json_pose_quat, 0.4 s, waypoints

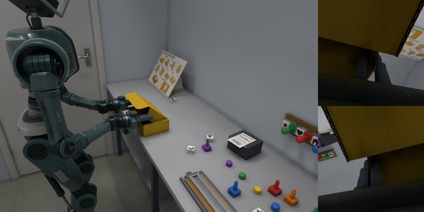R 488 -77 875, 100 9 -2, -9 100 5, 2. L 463 138 876, 98 18 -3, -19 98 -6, 15. Base. Camera 198 -1086 1456, 28 85 -44, 95 -32 0
{"right": {"position": [0.488, -0.077, 0.875], "rotation": [0.697, -0.013, 0.716, 0.048], "gripper": 0.002}, "left": {"position": [0.463, 0.138, 0.876], "rotation": [0.696, -0.088, 0.711, 0.043], "gripper": 0.015}, "base": [0.000, 0.000, 0.000]}

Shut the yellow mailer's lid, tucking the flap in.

{"right": {"position": [0.488, -0.076, 0.874], "rotation": [0.696, -0.013, 0.717, 0.047], "gripper": 0.000}, "left": {"position": [0.463, 0.137, 0.876], "rotation": [0.693, -0.086, 0.714, 0.046], "gripper": 0.020}}
